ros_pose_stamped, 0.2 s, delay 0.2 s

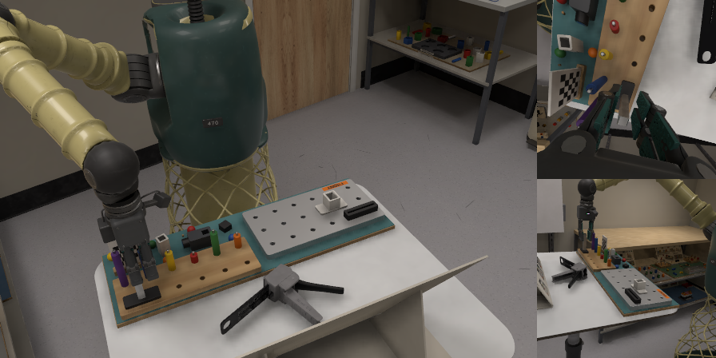R 818 -187 109, 0 0 -100, 97 22 0, 28. Camera 1524 -30 785, -80 11 -59, 18 98 -6
pose: {position: {x: 0.8182, y: -0.1866, z: 0.1087}, orientation: {x: 0.624, y: 0.782, z: 0.000, w: 0.001}}
gripper: {position: 0.0282}

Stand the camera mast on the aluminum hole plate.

pose: {position: {x: 0.8175, y: -0.1867, z: 0.1062}, orientation: {x: 0.623, y: 0.782, z: 0.001, w: 0.001}}
gripper: {position: 0.0002}
